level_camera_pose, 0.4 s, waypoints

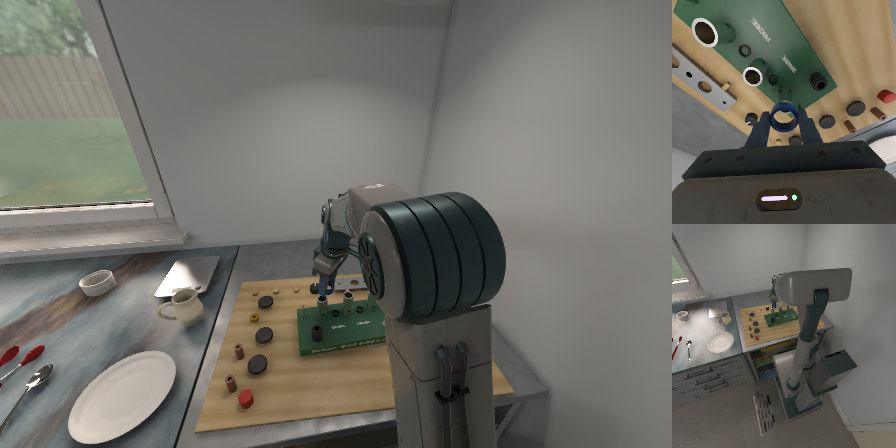R -24 473 518, -15 99 8, -45 0 -89, 39. Base. Camera 1538, 0 48 88, 100 0 0
R494618380485599508455500411039 B500500500

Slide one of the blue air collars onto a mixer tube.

R491626381485599508458501409029
